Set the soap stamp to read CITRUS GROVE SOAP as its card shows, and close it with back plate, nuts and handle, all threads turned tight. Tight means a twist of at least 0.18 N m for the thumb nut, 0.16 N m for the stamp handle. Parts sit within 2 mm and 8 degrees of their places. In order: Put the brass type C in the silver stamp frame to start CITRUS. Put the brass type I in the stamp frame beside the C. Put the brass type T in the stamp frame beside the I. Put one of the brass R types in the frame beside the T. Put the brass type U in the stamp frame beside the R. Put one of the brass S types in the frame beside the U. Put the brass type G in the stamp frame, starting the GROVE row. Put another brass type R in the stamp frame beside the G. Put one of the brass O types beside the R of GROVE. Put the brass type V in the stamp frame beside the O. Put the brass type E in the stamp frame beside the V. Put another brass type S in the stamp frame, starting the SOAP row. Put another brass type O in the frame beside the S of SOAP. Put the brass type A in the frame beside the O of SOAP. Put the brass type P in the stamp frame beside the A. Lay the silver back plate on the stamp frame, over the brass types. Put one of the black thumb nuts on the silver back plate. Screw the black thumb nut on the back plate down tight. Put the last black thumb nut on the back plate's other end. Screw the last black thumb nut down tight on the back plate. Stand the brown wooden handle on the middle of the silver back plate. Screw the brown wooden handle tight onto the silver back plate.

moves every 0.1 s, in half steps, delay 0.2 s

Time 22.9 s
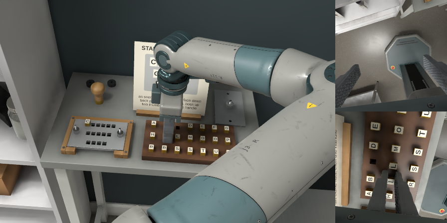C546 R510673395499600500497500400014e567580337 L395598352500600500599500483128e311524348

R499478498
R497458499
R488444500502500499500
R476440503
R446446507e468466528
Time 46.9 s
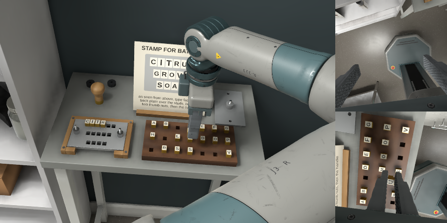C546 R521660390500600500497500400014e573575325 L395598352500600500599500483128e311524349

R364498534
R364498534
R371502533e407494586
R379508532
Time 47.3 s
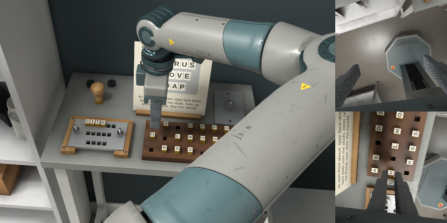C546 R499660396500600500497500400014e560572342 L395598352500600500599500483128e311524348

R400518524
R427530518
R457538509
R481538504
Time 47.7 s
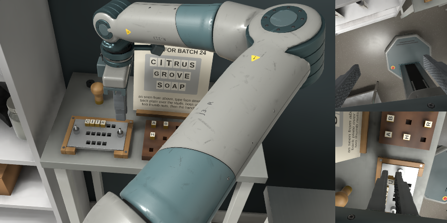C546 R478662402500600499497499400014e545571355 L395598352500600500599500483128e311524348

R496530500
R499516498
hold
hold
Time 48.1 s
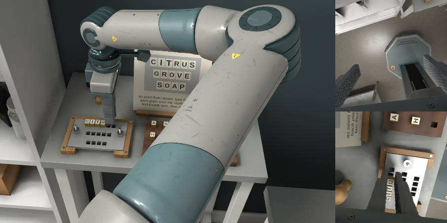C546 R473669404500600500497500400014e541576359 L395598352500600500599500483128e311524348

hold
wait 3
R503498498
hold
hold
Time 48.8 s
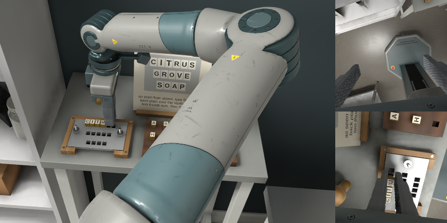C546 R472669403500600500497500400014e541576359 L395598352500600500599500483128e311524348

hold
hold
R499502498
R499508498
R499514498
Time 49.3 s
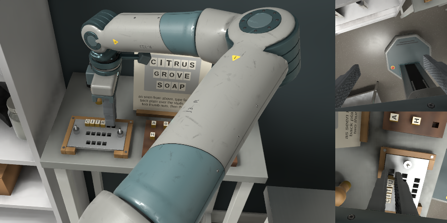C546 R473669403500600500497500400014e541576359 L395598352500600500599500483128e311524348

R499516498
R499516498
R501516497
R501512497
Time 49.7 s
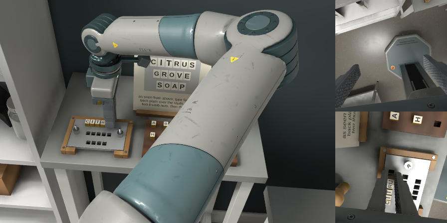C546 R473672403500600500497500400014e541577360 L395598352500600500599500483128e311524348

hold
hold
hold
R501500497500500500510
R501500497500500500505
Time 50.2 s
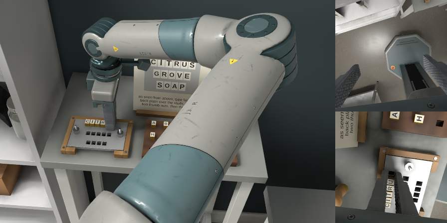C546 R473674403500600500497500400014e541579360 L395598352500600500599500483128e311524348

hold
hold
R499486498
R499466498
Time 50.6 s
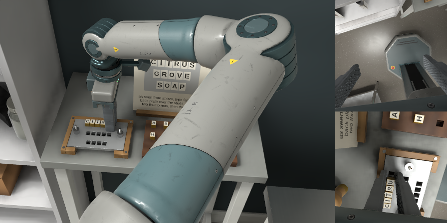C546 R473674403500600500497500400019e541579360 L395598352500600500599500483128e311524348

R505448497e504468491
R515440491
R540444481
R569458468
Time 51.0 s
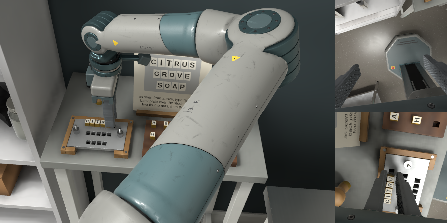C546 R473668403500600500497500400019e541576359 L395598352500600500599500483128e311524348

R597472459
R616486452e588498422
R626492446e591504414
R628496445e592506404
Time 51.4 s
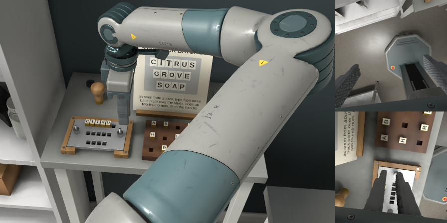C546 R485662398500600500497500400019e550572352 L395598352500600500599500483128e311524349

R623502445
R615510450
R594520458
R568534469
